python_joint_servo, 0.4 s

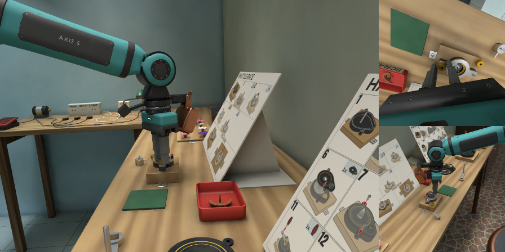R joints -37 3 107 -1 70 -9, 545 364 63, 0 -1 -100, -73 69 -1, 25. Camera 776 -276 284, -23 95 -20, 97 22 -5
arm.servo_j([-0.649, 0.046, 1.869, -0.011, 1.225, -0.163])
arm.gripper.move(0.025)

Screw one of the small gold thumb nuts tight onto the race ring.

arm.servo_j([-0.647, 0.045, 1.870, -0.006, 1.222, -1.194])
